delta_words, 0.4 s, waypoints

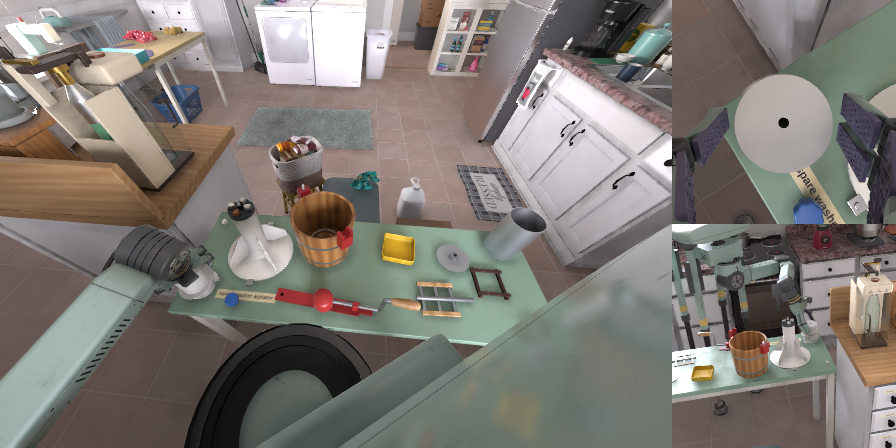R -374 514 255, -38 88 30, 62 0 79, 92. Base. Camera 1218, 0 78 63, 100 0 0

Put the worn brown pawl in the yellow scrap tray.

R right 16 up 64 near 6 tipnear 1 cw 4 tipright 1 close 40 B500500500
